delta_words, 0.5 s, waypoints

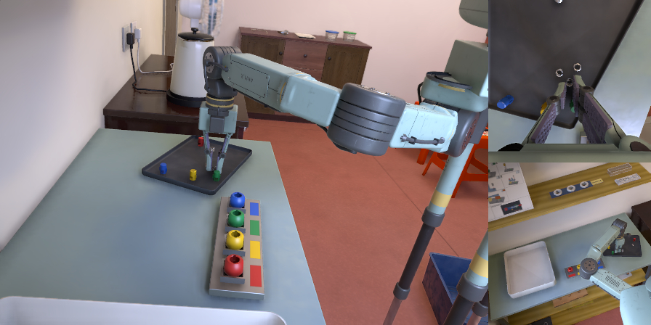R -27 411 820, 0 100 0, 100 0 -1, 12. Camera 440, 5 44 90, 99 -11 0

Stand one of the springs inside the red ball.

R right 2 up 45 near 15 close 3
